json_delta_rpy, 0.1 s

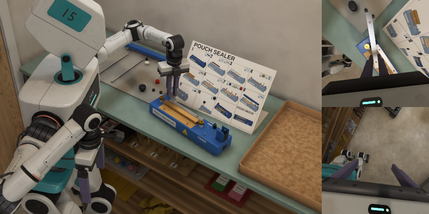R 260 -340 265, 0 0 -100, 0 -100 0, 128. L 401 325 131, -1 0 -100, 87 50 0, 17. Base. Camera 581 -1134 1250, -12 77 -63, 98 18 3

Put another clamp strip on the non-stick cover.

{"left": {"position": {"x": 10.4, "y": -16.0, "z": 1.7}, "rotation": {"roll": 0.0, "pitch": -0.2, "yaw": 4.0}, "grip": 0.09}}
